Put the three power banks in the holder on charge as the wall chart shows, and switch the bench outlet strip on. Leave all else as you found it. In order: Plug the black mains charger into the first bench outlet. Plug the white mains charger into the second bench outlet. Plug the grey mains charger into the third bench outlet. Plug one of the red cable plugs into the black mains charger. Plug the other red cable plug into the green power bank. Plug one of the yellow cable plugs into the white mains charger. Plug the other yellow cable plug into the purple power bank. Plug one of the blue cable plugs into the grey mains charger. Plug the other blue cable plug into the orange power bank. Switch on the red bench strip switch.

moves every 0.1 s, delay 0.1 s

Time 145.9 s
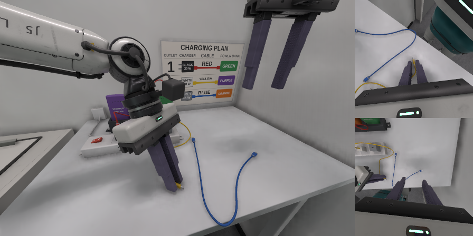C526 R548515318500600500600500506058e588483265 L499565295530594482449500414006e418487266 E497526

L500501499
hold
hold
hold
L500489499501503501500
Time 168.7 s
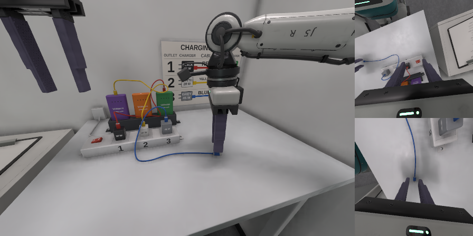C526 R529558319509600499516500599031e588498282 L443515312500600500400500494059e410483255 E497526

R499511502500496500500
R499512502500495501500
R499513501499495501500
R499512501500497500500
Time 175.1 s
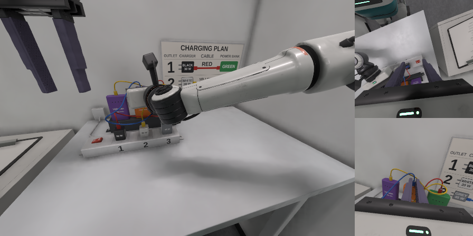C526 R465526365452508588588500548011e567499289 L443515312500600500400500494059e410483255 E497526

R500519500495500497500
R500522500
R500524500494499497500
R500501502500500500500
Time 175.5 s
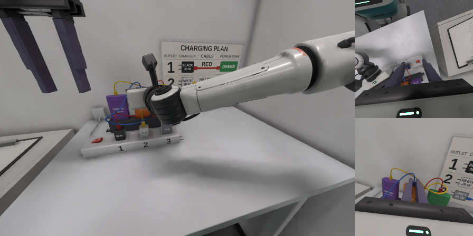C526 R465526365453508588588500547011e566499289 L443515312500600500400500494059e410483256 E497526

hold
R500501501
hold
hold
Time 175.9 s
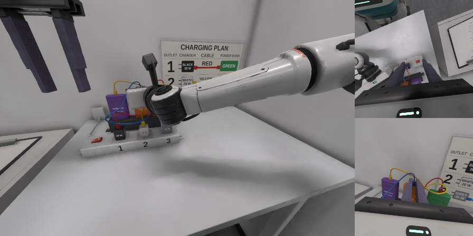C526 R465526365453508588588500547011e567499289 L443515312500600500400500494059e410483255 E497526

hold
R500501501499500500513
hold
hold
hold
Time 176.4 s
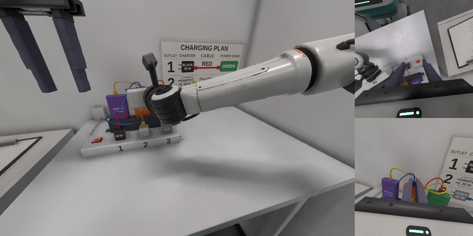C526 R465526365453508588588500548011e567499289 L443515312500600500400500494059e410483255 E497526

R501500499 L500501500501500500496
R505497491499500499500e504491493 L500504500505499500500
R511494480498500498500e510485487 L501507501511498501486
R519492468495501497500e519479480 L501511500518496502500
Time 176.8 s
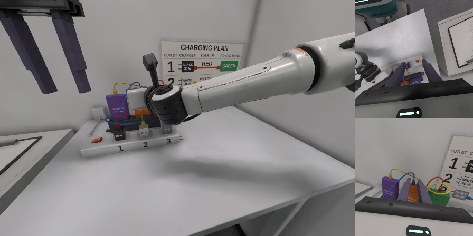C526 R466526363453509588588500548024e568498288 L443516312500600503400500494059e408483253 E497526

R528492461492502496505e525474471 L501515501524495502477e467506468
R535492461487504494500e528471462 L501517501526495502500e464514474
R542494465482506491510e529473458 L502517501526496503489e467519483
R546496467479507490500e529480460 L502518502526496504500e472520490
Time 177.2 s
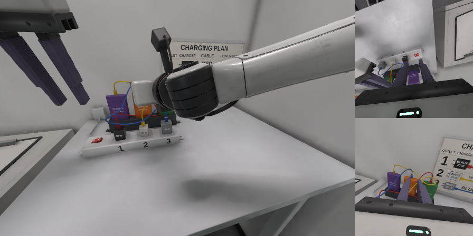C526 R477523348456522587589500545029e578488276 L443522313495594535401500487036e395486242 E497526

R548497468477507490505e527488467 L501519503526495504488e478519495
R549498468475508490500 L500523506526494505500e485517503
R549497468474508491505e520502488 L500526510525495505493e491514512
R549497471474508492500e515506497 L497530520516496503500e496512519
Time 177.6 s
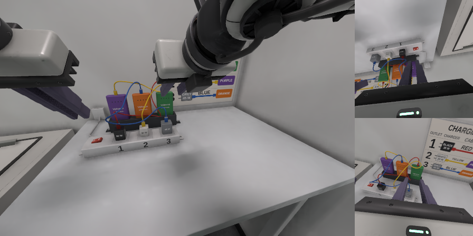C526 R498521335471555578594500535039e590482262 L444531315485572568402500479013e386494240 E497526

R551497476473509492505 L494534530505497501495
R550496483472509492500 L493534529498499500500
R548494487471508493506 L494529522495500499500
R547494489471508494500 L496522512
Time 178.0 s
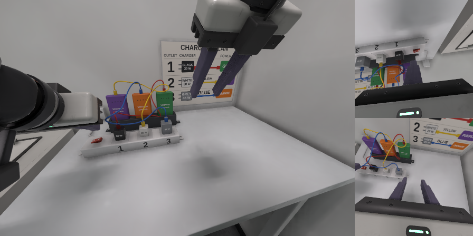C526 R520519324487584553597500523049e595484261 L442545325480562576403500475000e385499248 E497526

R547494491472509495504 L498515505
R543494492475508496500 L499507501
R537495494478507497500e488500510 L500502500
R527497495483505497500e486494501
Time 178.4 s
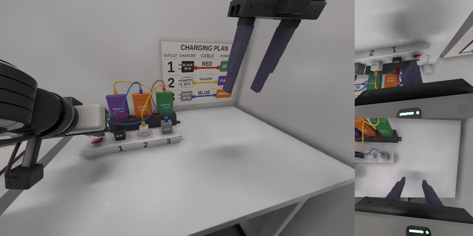C526 R540517320497599517599501511059e592486266 L441552329481564574403500475000e384502251 E497526

R517498497490504498500e487490494
R508498499496502499500e492492494
R503499500e496497497
Re498499499
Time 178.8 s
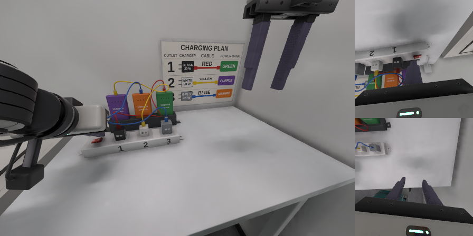C526 R548515318500600499600500506059e588483265 L441552329481564574403500475000e384502251 E497526

hold
hold
L500501500
L500502499
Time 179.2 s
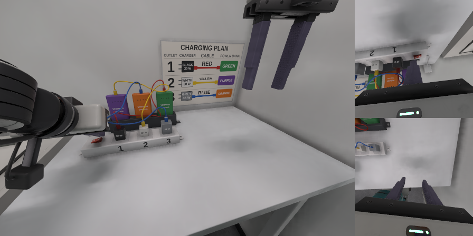C526 R548515318500600499600500506059e587483265 L441552329481564574403500475000e384502251 E497526

L500504499
L500505500
L500505500
L500505500
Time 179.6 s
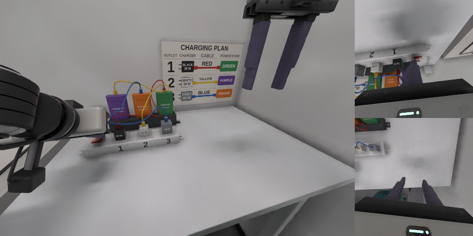C526 R548515318500600499600500506059e587483265 L441553328481564574403500475000e384502252 E497526

L500505500e501498500
L500506500499500499500
L499507500
L499508500
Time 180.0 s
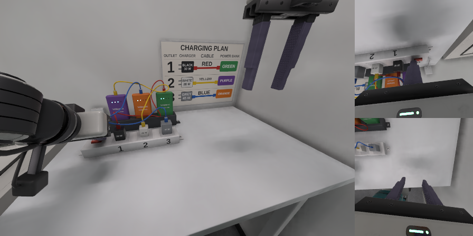C526 R548516318500600500600500506059e587483265 L441555329481564574403501475000e384502252 E497526

L498508500
L498511500
L500501501500500500500
L499501500498500500500
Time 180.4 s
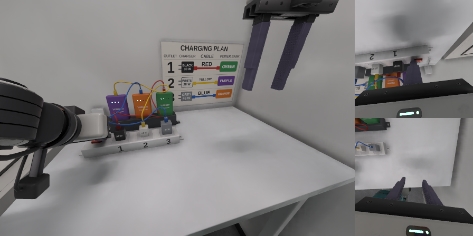C526 R548516318500600500600500506059e587483265 L441555329481563575403501475000e384503252 E497526

hold
hold
hold
hold
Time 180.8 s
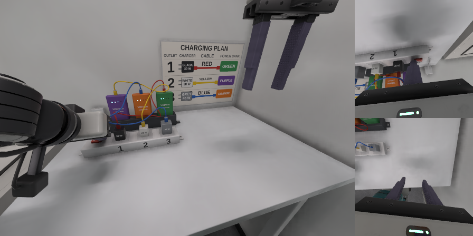C526 R548515318500600499600500506059e587483265 L441555329482564575403501476000e384503252 E497526

L499493494499499500500
L501484488499499500510
L503473481497500499508
L503467474494500499524
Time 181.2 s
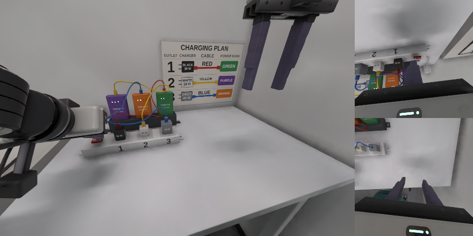C526 R548515318500600499600500506059e587483265 L442551325481565574403500475000e384502250 E497526

L502467467490500498500e501487481
L500471463486499497540e501489482
L499473460483499496540e501492486
L498475458481500496540e502493489
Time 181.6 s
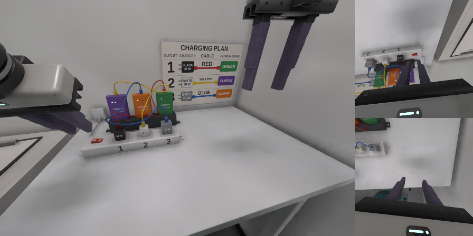C526 R548515318500600499600500506059e587483265 L442537310484577562403500474034e384497243 E497526

L498476457481500496523e503492491
L498476458481500496521e505491494
L498477461482500496500e506492496
L498481467484499496506
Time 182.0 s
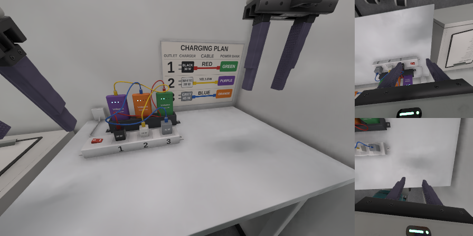C526 R548516318500600499600500506059e587483265 L441526292490592539403500475084e385494238 E497526

L499487476488499498500
L499492486493500499500
L500496493496500500500
L500499498
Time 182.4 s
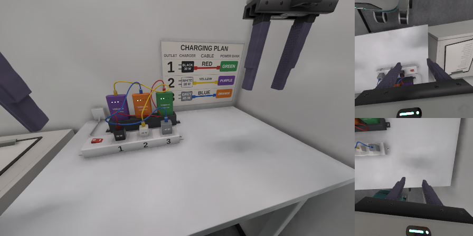C526 R548516318500600499600500506059e587483265 L441521283493597525403500475090e386492238 E497526

hold
hold
hold
hold
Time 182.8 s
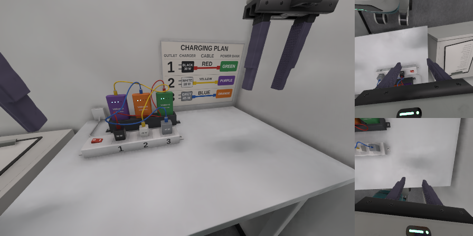C526 R548516318500600499600500506059e587483265 L441521282493597524403499475090e387492238 E497526

hold
hold
hold
hold
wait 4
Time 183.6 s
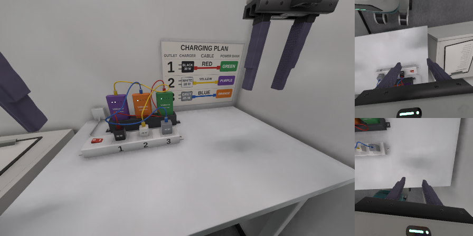C526 R548516318500600499600500506059e587483265 L441521282493597524403499475090e387492238 E497526

hold
hold
